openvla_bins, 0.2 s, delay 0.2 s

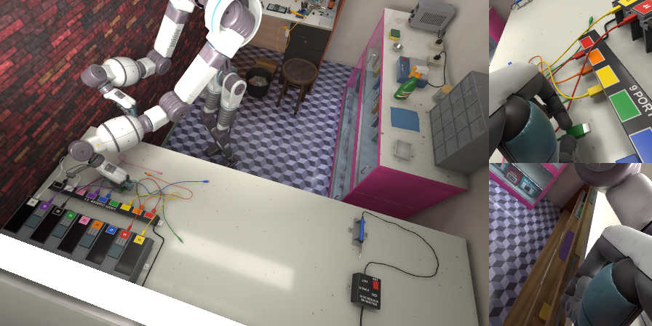R -594 -240 1276, -8 63 77, 94 31 -16, 0, tips 29 54 100, 26 59 153, 9 54 93. L -570 118 1141, -5 58 81, -98 -21 8, 1, tips 24 -43 133, 27 -73 136, 9 -56 78. Base. Camera 1102, 5 -50 -86

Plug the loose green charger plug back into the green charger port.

128 128 128 128 128 128 0 128 128 128 128 128 128 128 128 128 127 133 129 128 127 127 0 128 128 128 128 128 128 128 128 128 128 128 128
